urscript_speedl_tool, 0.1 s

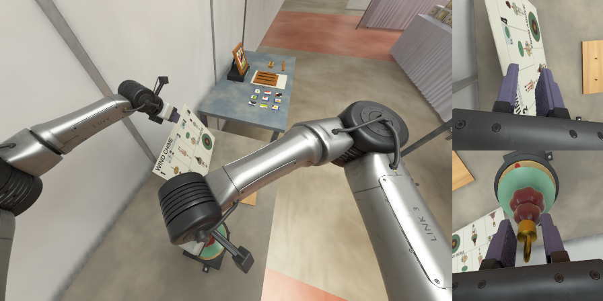R -52 391 66, 0 100 -1, -43 -1 -90, 33. L -213 396 473, 25 84 48, 89 0 -46, 25. Base. Camera 749, 0 79 61, 100 0 0

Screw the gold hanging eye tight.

speedl(in_tool([0.000, 0.000, 0.000, 0.00, 0.00, 0.00]), a=5) # right
rq_move(222) # right
speedl(in_tool([0.000, 0.000, 0.000, 0.00, 0.00, 0.00]), a=5) # left
rq_move(188) # left
set_base([0.000, 0.000, 0.00])
